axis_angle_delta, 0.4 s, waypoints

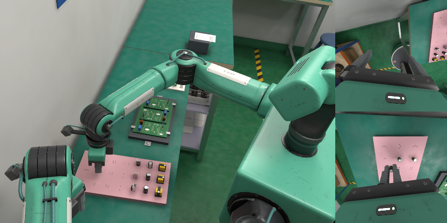R 554 110 78, 1 0 -100, 56 -83 1, 11. L 439 377 223, 0 0 -100, 0 -100 0, 110. Camera 109 632 915, 31 -69 -65, -86 -49 11

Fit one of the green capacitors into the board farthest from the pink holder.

right position: 0.0 -11.3 0.0; rotation: 0.01 0.01 1.00 42.2; gripper: 0.0
left position: 0.0 -0.1 0.0; rotation: 0.90 -0.44 0.06 0.1
